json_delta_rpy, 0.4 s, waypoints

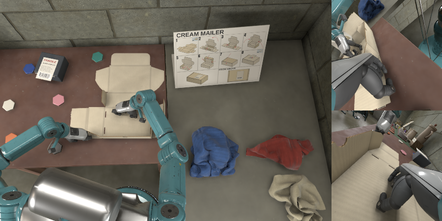R 522 -3 -2, -11 0 -99, 9 100 -1, 26, tips 16 19 106, 16 74 107, 6 44 74. L 387 195 5, -4 17 -98, -24 95 17, 10, tips 18 -29 106, 18 -64 107, 6 -43 74. Base. Camera 96 -231 1384, 32 3 -95, 7 -100 0

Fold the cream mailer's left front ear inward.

{"right": {"position": {"x": -0.7, "y": -2.4, "z": -10.1}, "rotation": {"roll": -0.7, "pitch": 0.3, "yaw": -0.1}, "grip": 0.30, "thumb": {"thumb_x": -1.8, "thumb_y": -0.7, "thumb_z": 1.0}, "index": {"index_x": -1.0, "index_y": 4.3, "index_z": 3.0}, "middle": {"middle_x": 0.0, "middle_y": 0.0, "middle_z": 0.1}}, "left": {"position": {"x": 42.1, "y": -7.3, "z": 3.4}, "rotation": {"roll": -0.1, "pitch": 0.0, "yaw": -3.2}, "grip": 0.11, "thumb": {"thumb_x": 0.3, "thumb_y": 0.7, "thumb_z": -0.4}, "index": {"index_x": 0.0, "index_y": -0.1, "index_z": 0.1}, "middle": {"middle_x": 0.0, "middle_y": -0.9, "middle_z": 0.9}}}
